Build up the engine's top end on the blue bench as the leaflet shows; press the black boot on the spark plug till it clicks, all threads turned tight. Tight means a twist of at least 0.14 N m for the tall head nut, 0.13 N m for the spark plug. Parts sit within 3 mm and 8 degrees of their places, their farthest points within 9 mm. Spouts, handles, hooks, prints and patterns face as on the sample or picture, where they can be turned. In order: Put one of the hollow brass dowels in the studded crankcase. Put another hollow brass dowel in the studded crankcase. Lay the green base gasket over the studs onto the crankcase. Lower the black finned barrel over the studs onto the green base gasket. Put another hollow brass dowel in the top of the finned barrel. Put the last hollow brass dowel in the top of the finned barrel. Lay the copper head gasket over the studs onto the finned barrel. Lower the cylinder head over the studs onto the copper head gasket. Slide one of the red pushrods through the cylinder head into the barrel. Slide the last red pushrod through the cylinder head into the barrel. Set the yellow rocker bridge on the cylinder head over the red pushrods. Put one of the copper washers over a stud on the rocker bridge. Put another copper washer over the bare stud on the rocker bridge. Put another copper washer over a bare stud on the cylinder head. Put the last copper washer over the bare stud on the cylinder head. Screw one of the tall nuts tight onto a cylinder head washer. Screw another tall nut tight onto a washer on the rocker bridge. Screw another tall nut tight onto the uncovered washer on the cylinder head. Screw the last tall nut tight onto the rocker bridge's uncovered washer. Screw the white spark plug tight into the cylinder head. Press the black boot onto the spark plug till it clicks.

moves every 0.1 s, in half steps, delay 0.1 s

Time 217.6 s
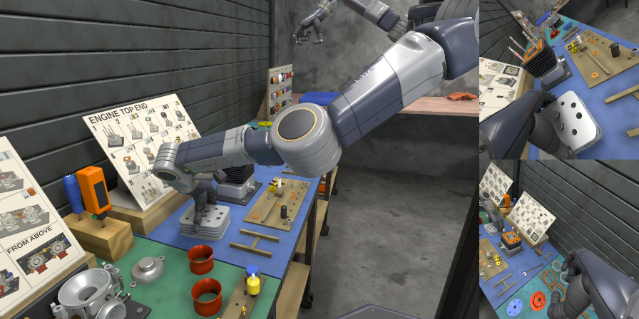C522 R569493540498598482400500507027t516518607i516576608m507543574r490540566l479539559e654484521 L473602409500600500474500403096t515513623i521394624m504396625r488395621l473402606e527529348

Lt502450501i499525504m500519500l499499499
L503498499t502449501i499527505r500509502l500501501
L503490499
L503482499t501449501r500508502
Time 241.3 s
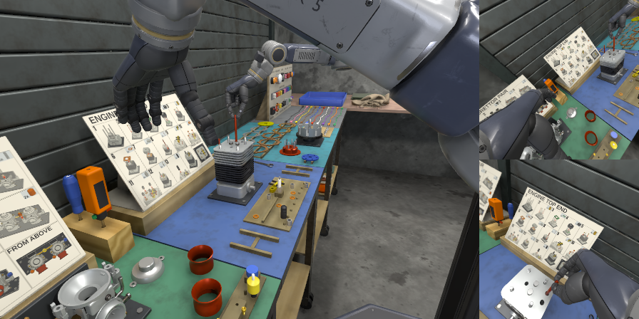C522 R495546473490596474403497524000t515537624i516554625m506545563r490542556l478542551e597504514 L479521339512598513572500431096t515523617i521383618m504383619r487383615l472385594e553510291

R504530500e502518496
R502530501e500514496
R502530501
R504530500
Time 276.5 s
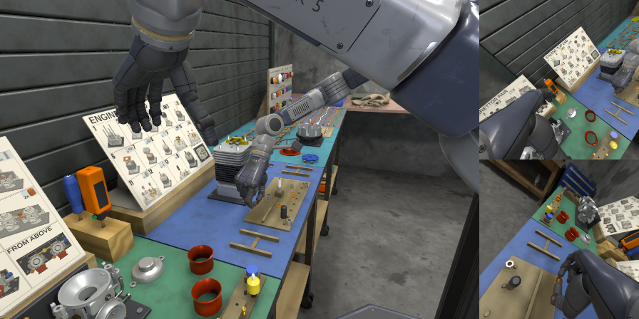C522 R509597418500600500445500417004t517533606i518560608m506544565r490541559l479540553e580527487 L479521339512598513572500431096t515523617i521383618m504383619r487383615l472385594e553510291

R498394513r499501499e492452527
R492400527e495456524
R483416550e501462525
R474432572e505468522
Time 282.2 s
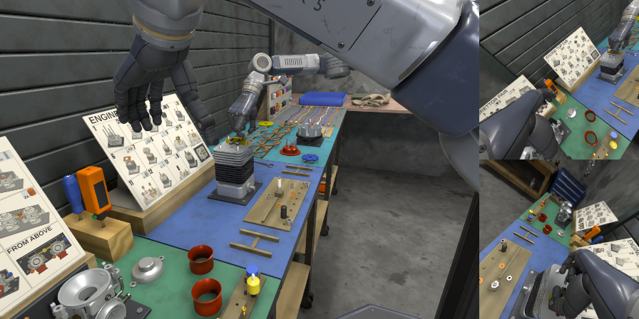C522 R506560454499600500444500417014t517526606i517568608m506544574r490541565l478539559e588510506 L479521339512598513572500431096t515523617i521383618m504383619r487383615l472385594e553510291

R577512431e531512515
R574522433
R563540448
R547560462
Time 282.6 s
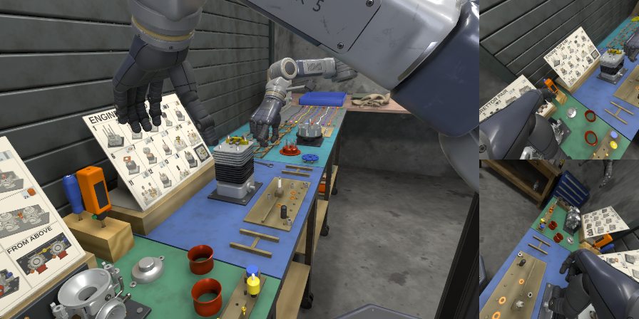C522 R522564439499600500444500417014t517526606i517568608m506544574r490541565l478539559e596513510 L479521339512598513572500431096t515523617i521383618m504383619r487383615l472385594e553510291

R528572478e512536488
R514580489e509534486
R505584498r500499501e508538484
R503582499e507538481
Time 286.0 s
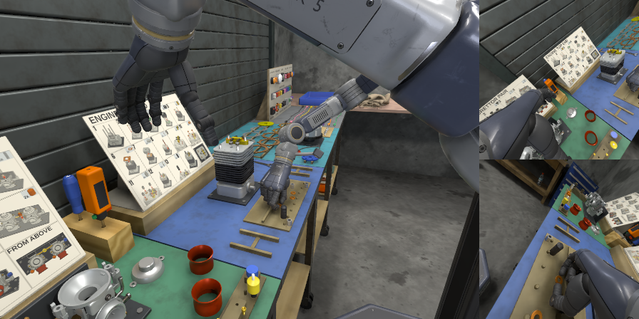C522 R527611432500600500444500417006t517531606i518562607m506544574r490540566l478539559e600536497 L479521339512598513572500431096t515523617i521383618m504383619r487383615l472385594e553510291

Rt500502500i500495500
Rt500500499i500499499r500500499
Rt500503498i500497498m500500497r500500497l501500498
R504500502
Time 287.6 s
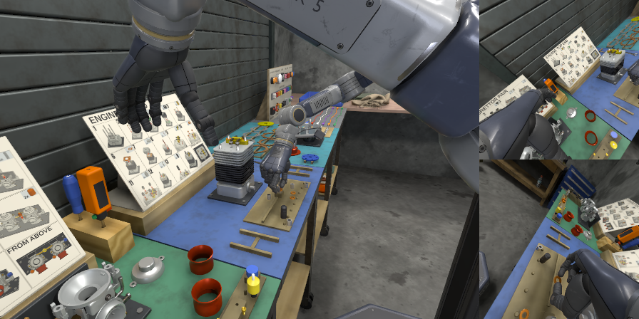C522 R527594433500600500444500417005t518533606i519560608m507545564r490541558l478541553e600530502 L479521339512598513572500431096t515523617i521383618m504383619r487383615l472385594e553510291

R468412544e484456519
R455424561e485462513
R450432567e480464508
R448434568e478464505
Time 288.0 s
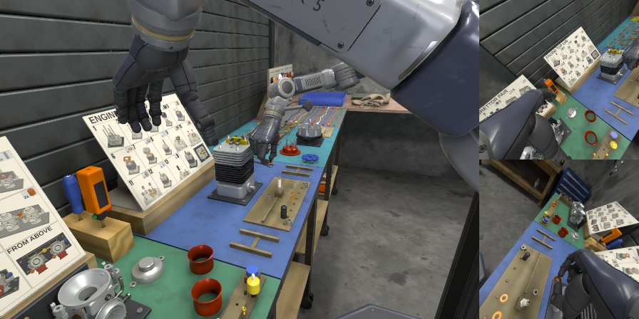C522 R518575444500600500444500417005t518533606i519560608m507545564r490542558l478541553e597520507 L479521339512598513572500431096t515523617i521383618m504383619r487383615l472385594e553509291

R448434568e473464500
R450436567e472464498
R455446561e471468495
R463462549e475476492
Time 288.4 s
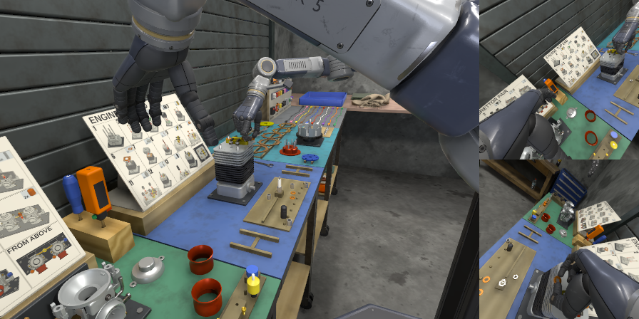C522 R506561458500600500444500417005t518533606i519560608m507545564r490542558l478541553e592512508 L479521339512598513572500431096t515523617i521383618m504383619r487383615l472385594e553510291

R480494528e485494490
R496520509e495508493
R504520502
hold
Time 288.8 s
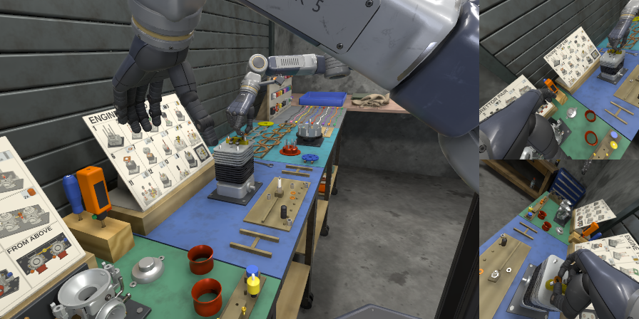C522 R502561463500600500444500417005t518533606i519560608m507545564r490542558l478541553e589510506 L479521339512598513572500431096t515523617i521383618m504383619r487383615l472385594e553510291

hold
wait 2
R503500504t500502499i501495497
R503502504
R503504504
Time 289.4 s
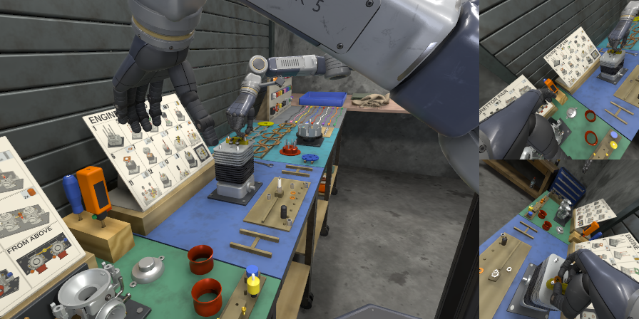C522 R502562464500600500444500417005t518533606i519560608m507545564r490542558l478541553e589511506 L479521339512598513572500431096t515523617i521383618m504383619r487383615l472385594e553510291

R504506502
R502508501
R502508501
R504508502
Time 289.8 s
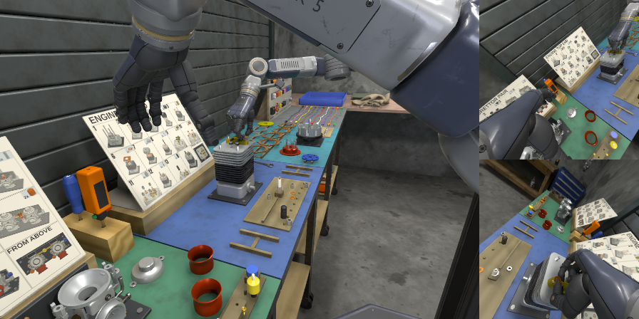C522 R502563464500600500444500417005t518532607i519559607m507545564r490542558l478541553e589511506 L479521339512598513572500431096t515523617i521383618m504383619r487383615l472385594e553510291

R504508500
R504508500
R502508501
R502508501
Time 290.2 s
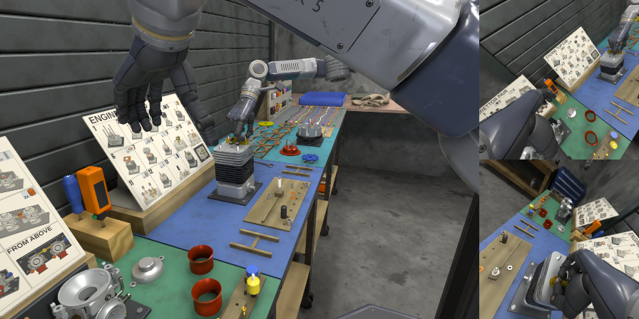C522 R502565464500600500444500417005t518532607i519559607m507545564r490542558l478541553e589513506 L479521339512598513572500431096t515523617i521383618m504383619r487383615l472385594e553510291

hold
R504502502
hold
hold
R504500502i500497499
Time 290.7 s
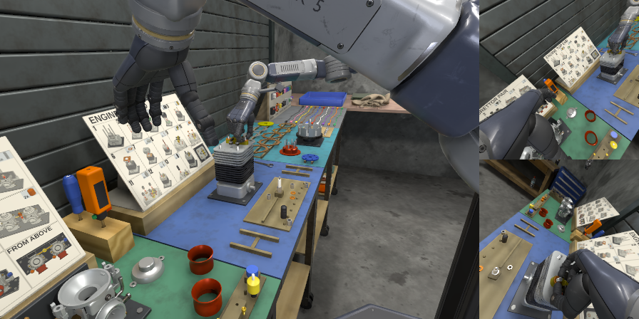C522 R502566464500600500444500417005t518532607i519559607m507545564r490542558l478541553e589513505 L479521339512598513572500431096t515523617i521383618m504383619r487383615l472385594e553510291

R502498501t500501500i500499500
Rt500499500i500501500
Rt500497500i500502500
R504498500t500496502i500504500
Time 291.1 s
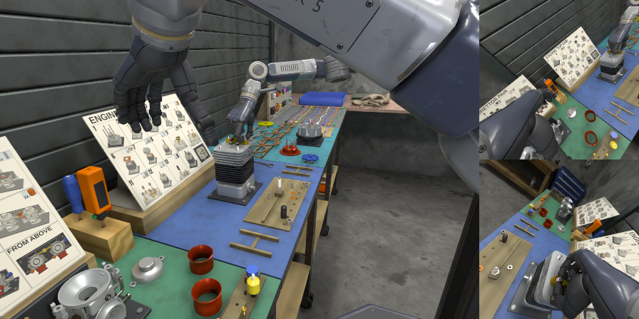C522 R502566464500600500444500417005t518532607i519560608m507545564r490542558l478541553e589513505 L479521339512598513572500431096t515523617i521383618m504383619r487383615l472385594e553510291

Rt500496500i499506500m500499503r500500502l500500502
R504498502m500499506r500497503
Rm500499507r500499506l501497503
R502494501t499498499i499502500m500500506l501498503
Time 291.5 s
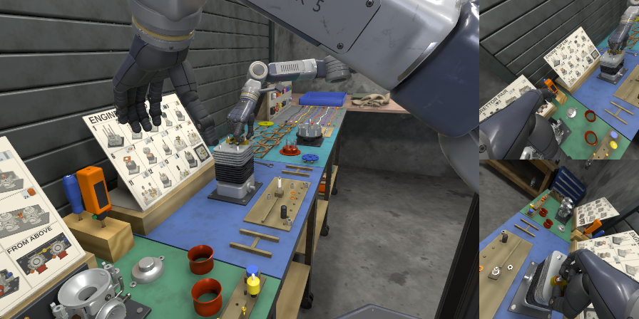C522 R502566464500600500444500417012t518528607i518566608m507544568r490540560l478541554e589513505 L479521339512598513572500431096t515523617i521383618m504383619r487383615l472385594e553510291

R503478499500502500500m500500504l501499503
R505464498500508500500r500500502l500500502
R516470499500520500500i500501500r500500502l500500502e520486518
R529484496500532500500m500500501l500500502e534486527
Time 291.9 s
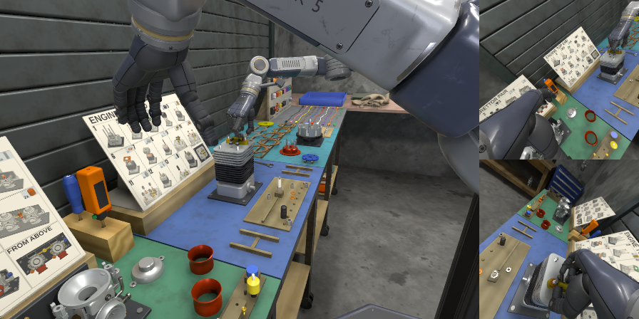C522 R502561463500600500440500420014t517526606i517567608m507543573r490540564l479539558e589511506 L479521339512598513572500431096t515523617i521383618m504383619r487383615l472385594e553510291

R539502492500536500500
R548518488500536500500r500500501
R553524486500536500500
R553524487500538500500
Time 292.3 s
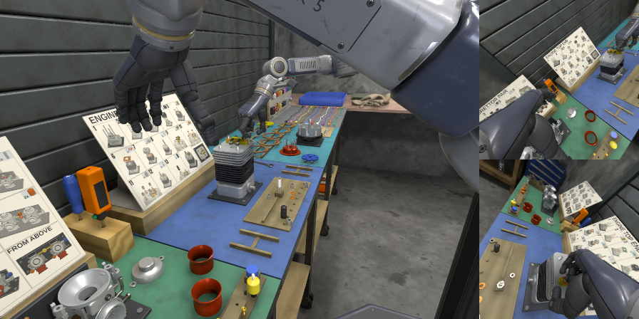C522 R511563461500600501421501439015t517526606i517568608m506543574r490540566l479539559e599510513 L479521339512598513572500431096t515523617i521383618m504383619r487383615l472385594e553510291

R551522487500538500500
R552522485498536499500
R551522487498536499500
R551524487500538500500
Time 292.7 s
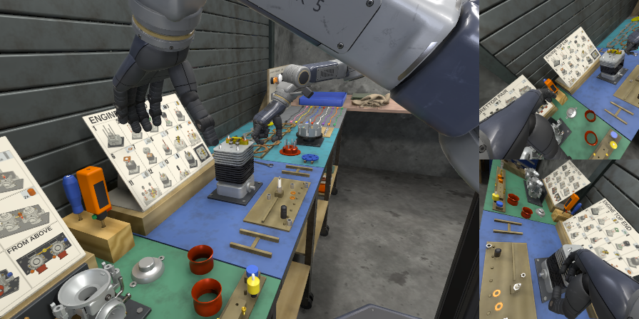C522 R522568458500600500407500464015t517526606i517568608m506543574r490540566l479539559e608513516 L479521339512598513572500431096t515523617i521383618m504383619r487383615l472385594e553510291

R551524487500538500500
R551522487500538500500
R550522488502538501500e525544481
R547524489502536501500
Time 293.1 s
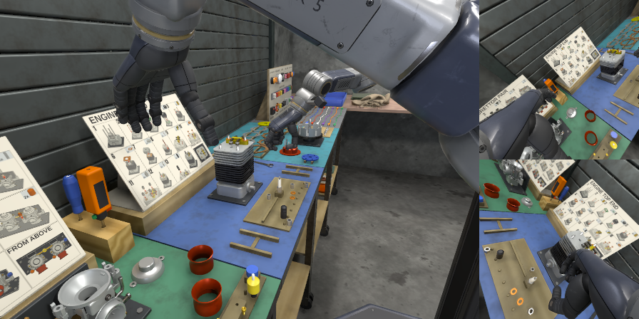C522 R533573455500600500400500492015t517526606i517568608m506543574r490540566l479539559e616523513 L479521339512598513572500431096t515523617i521383618m504383619r487383615l472385594e553510291

R543526489500536500500
R538530489500538500500
R533534491500538500500
R525540494500536500500e505540467
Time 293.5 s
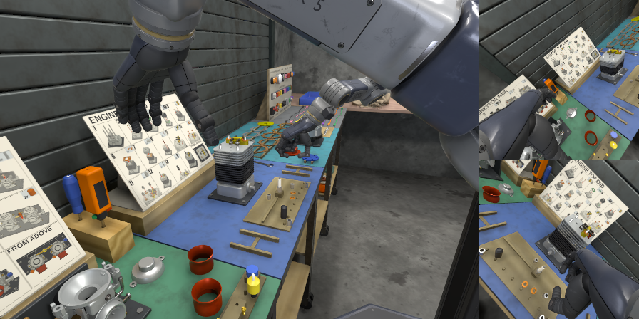C522 R542580453499600500402499521015t517526606i517568608m506543574r490540566l479539559e621534507 L479521339512598513572500431096t515523617i521383618m504383619r487383615l472385594e553510291

R517544497501536498500
R514548498501536498500
R510552498500536500500
R504554500502536501500
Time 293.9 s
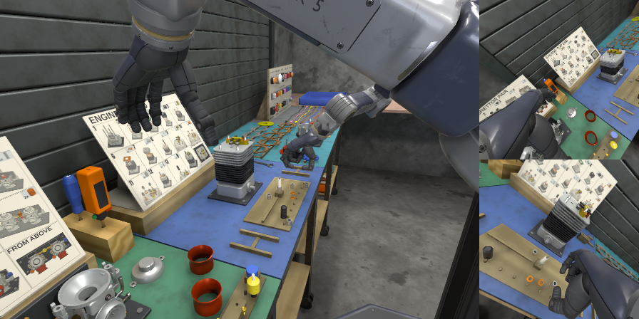C522 R546590452500600500412500547015t517526606i517568608m506543574r490540566l479539559e623543499 L479521339512598513572500431096t515523617i521383618m504383619r487383615l472385594e553510291

R502552501500534500500
R502546501500530500500
R502538501500520500500
R502528501500510500500
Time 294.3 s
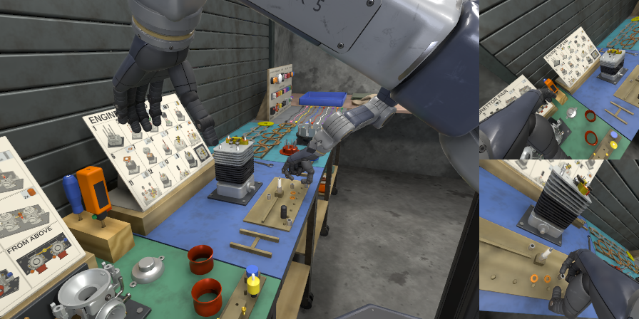C522 R546601452500600500426500567015t517526606i517568608m506543574r490540566l479539559e623551489 L479521339512598513572500431096t515523617i521383618m504383619r487383615l472385594e553510291

R504514502500504500500
R504504502
hold
hold
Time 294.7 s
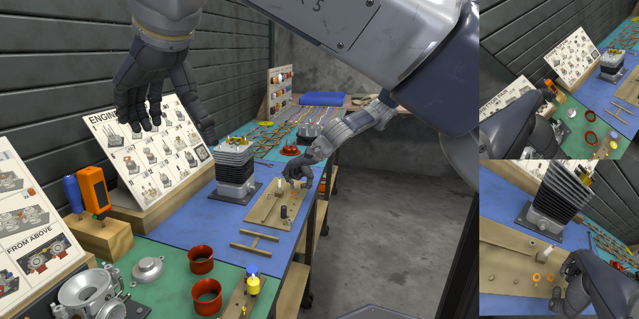C522 R546604452500600500428500569015t517526606i517568608m506543574r490540566l479539559e624552487 L479521339512598513572500431096t515523617i521383618m504383619r487383615l472385594e553510291

R491506500
R480514499e483502494
R485520499
R495522502
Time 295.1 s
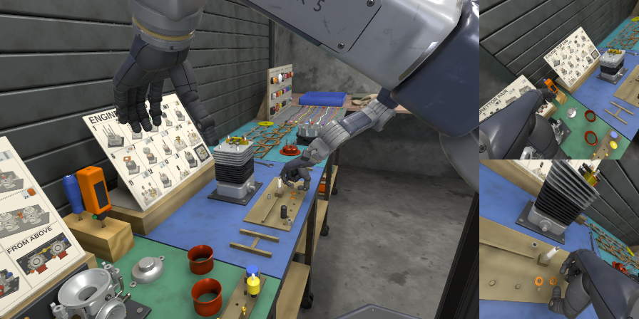C522 R543606452500600500428500569015t517526606i517568608m506543574r490540566l479539559e622553486 L479521339512598513572500431096t515523617i521383618m504383619r487383615l472385594e553510291

R499520502
R502518501
R503510499
hold
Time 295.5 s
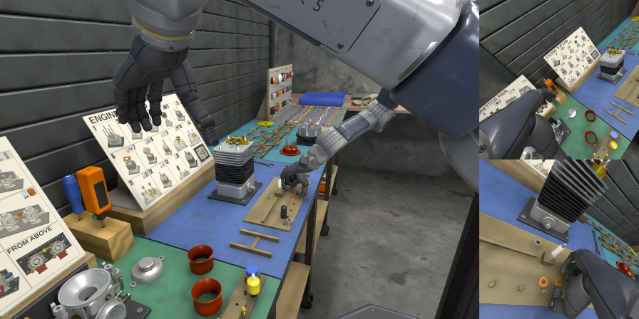C522 R542611452500600500428500569015t517526606i517568608m506543574r490540566l479539559e621553485 L479521339512598513572500431096t515523617i521383618m504383619r487383615l472385594e553510291

hold
Rt500505500i500495500
R503500504
hold
Ri501495500
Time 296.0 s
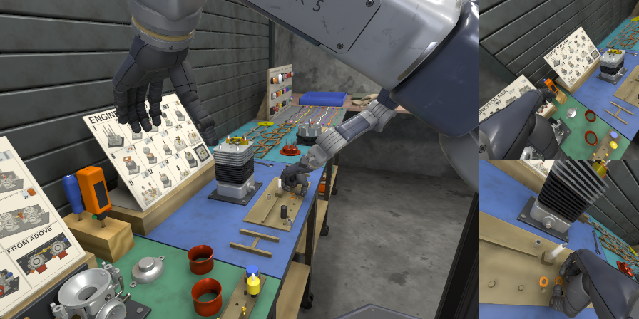C522 R542611452500600500428500569009t517530606i518564608m507543574r490540566l479539559e622553485 L479521339512598513572500431096t515523617i521383618m504383619r487383615l472385594e553510291

Rt501501500i501495500
Rt501502500
Rt500503500i500495500
Rt500500499i500499499
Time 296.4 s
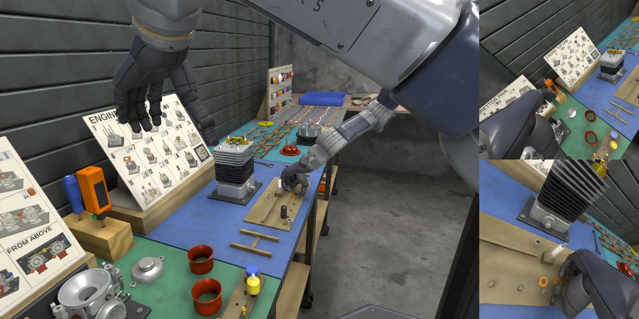C522 R542611452500600500428500569006t518531607i518560608m507543574r490540566l479539559e622553485 L479521339512598513572500431096t515523617i521383618m504383619r487383615l472385594e553510291

Rt500503498i500497498m500500497r500500497l500500498
Rl501500497
Rt501504498i501496498m500500497
Rm500500497r500500497l501501497
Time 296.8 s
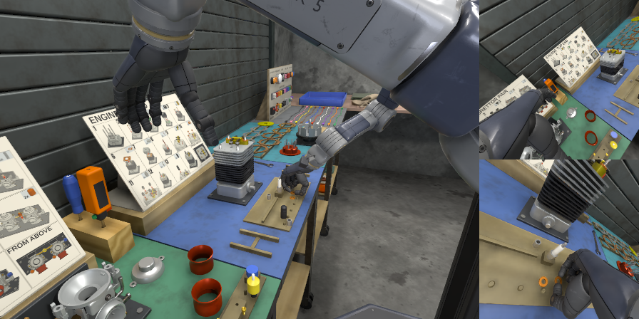C522 R542611452500600500428500569005t517532606i518560608m507544572r490540564l479539557e622553485 L479521339512598513572500431096t515523617i521383618m504383619r487383615l472385594e553510291

Rt500503498m500500497
Rm500500497r500500497l500500498
Rm500500497r500500497l500500498
R502490501
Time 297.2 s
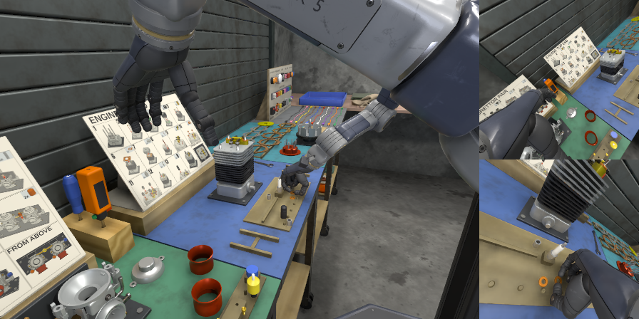C522 R542611452500600500428500569005t518532606i518560608m507544568r491540561l479540555e622553485 L479521339512598513572500431096t515523617i521383618m504383619r487383615l472385594e553510291

R502472501m500500497r499501498
R502446501500492500500m500501498l500501499
R502422501500484500500e492480530
R502406501500480500500e489474537
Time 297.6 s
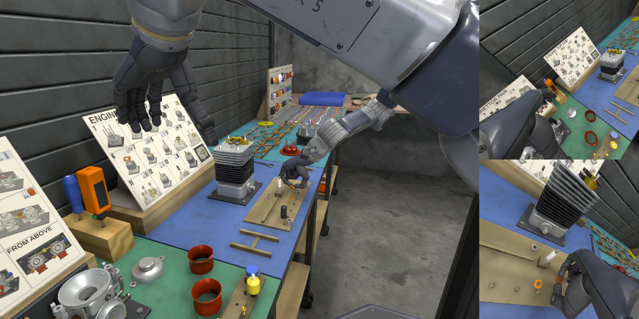C522 R542602452500600500425500566005t518532606i518560608m507544565r490541558l479540553e621552486 L479521339512598513572500431096t515523617i521383618m504383619r487383615l472385594e553510291

R502398501500476500500r500501499e485474535
R496396500500474500500e478474532
R485398499500472500500e467470528
R462410500500470500500e450464525
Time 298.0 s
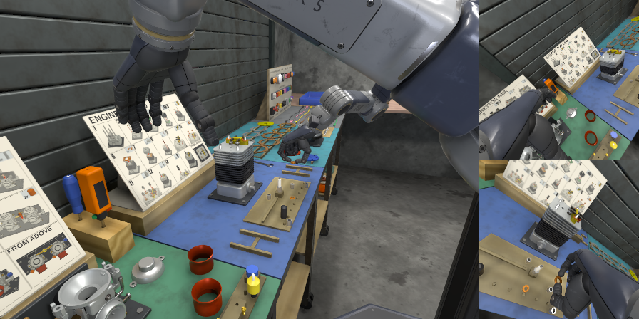C522 R541580452500600500414500551005t518532606i518560608m507545565r490542558l478541552e618547494 L479521339512598513572500431096t515523617i521383618m504383619r487383615l472385594e553510291

R436426500500470500500e436458523
R417446498500472500500e429456515
R404466496499474502500e432456507
R400478496499474502500
